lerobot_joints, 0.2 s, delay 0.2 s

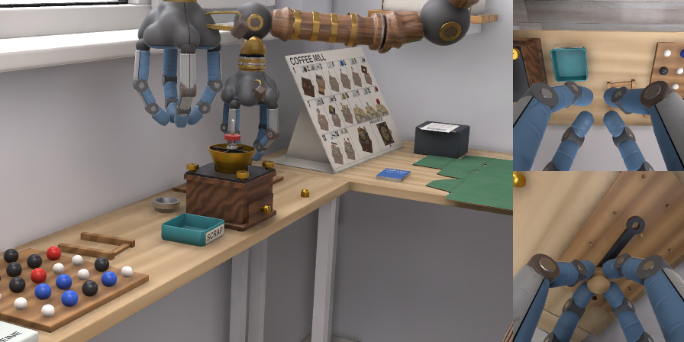R joints 51 26 -78 87 26 -93 42, 618 -199 72, -1 1 -100, 97 -26 -1, 21, tips 0 -19 178, 20 0 178, 0 21 178, -21 0 178. L joints 60 74 -113 112 66 -76 6, 573 281 229, 0 1 -100, -62 79 0, 25, tips 0 22 179, 22 0 179, 0 -22 179, -22 0 179. Torso joints 544. Camera 7 1529 461, 32 -92 -23, -94 -33 4
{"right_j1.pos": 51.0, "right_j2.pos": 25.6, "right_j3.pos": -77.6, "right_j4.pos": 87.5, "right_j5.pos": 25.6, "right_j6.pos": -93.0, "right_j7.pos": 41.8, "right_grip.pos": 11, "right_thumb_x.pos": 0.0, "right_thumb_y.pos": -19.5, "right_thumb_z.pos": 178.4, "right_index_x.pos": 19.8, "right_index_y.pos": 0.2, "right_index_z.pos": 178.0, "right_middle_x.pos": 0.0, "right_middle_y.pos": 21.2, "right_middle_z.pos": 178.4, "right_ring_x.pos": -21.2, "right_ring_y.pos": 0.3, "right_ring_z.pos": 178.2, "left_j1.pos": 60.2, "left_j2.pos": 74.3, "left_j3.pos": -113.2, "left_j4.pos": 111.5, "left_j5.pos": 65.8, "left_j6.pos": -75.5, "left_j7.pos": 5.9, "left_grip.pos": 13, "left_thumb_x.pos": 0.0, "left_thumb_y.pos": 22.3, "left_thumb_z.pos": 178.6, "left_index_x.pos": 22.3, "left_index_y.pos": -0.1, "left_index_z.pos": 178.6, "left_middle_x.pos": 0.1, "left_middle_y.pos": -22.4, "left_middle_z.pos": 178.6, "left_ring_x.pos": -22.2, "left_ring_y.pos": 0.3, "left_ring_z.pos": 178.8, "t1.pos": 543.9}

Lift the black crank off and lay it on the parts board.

{"right_j1.pos": 51.1, "right_j2.pos": 24.7, "right_j3.pos": -78.0, "right_j4.pos": 83.5, "right_j5.pos": 24.4, "right_j6.pos": -88.4, "right_j7.pos": 41.3, "right_grip.pos": 3, "right_thumb_x.pos": 0.0, "right_thumb_y.pos": 0.2, "right_thumb_z.pos": 166.6, "right_index_x.pos": -7.0, "right_index_y.pos": 0.1, "right_index_z.pos": 160.2, "right_middle_x.pos": -1.0, "right_middle_y.pos": -7.6, "right_middle_z.pos": 160.5, "right_ring_x.pos": 6.6, "right_ring_y.pos": -0.3, "right_ring_z.pos": 160.9, "left_j1.pos": 60.2, "left_j2.pos": 74.2, "left_j3.pos": -113.2, "left_j4.pos": 111.5, "left_j5.pos": 65.7, "left_j6.pos": -75.5, "left_j7.pos": 5.9, "left_grip.pos": 13, "left_thumb_x.pos": 0.0, "left_thumb_y.pos": 22.2, "left_thumb_z.pos": 178.6, "left_index_x.pos": 22.1, "left_index_y.pos": -0.1, "left_index_z.pos": 178.6, "left_middle_x.pos": -0.1, "left_middle_y.pos": -22.7, "left_middle_z.pos": 178.6, "left_ring_x.pos": -22.8, "left_ring_y.pos": 0.2, "left_ring_z.pos": 178.8, "t1.pos": 544.6}
